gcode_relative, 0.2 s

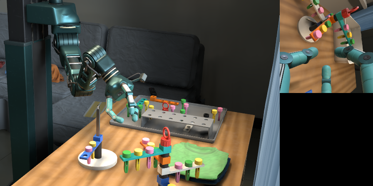R 575 -510 220, 56 -64 -53, -44 -77 46, 36, tips 0 -26 153, 23 13 152, -23 13 153. Base. Camera 965 -1640 702, -28 90 -32, 95 31 5

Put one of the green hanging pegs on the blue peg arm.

G91 G1 X29.4 Y23.9 Z14.7 A-10.9 B1.5 C8.8 S36.6
